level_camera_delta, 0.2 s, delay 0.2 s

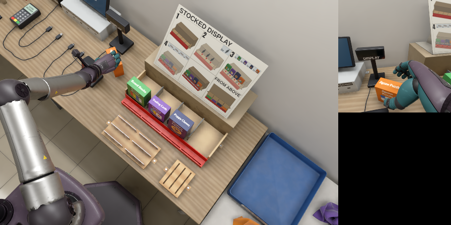R -224 1139 697, -14 76 64, 89 -18 41, 70, tips 15 4 124, 21 89 126, 4 89 126, -13 89 121, -28 91 108. Base. Camera 1322, 6 94 35, 100 -7 0

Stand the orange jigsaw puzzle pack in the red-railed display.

R525540549507502513499t500500500i500500500m500500500r500500500l500500500 B500500500
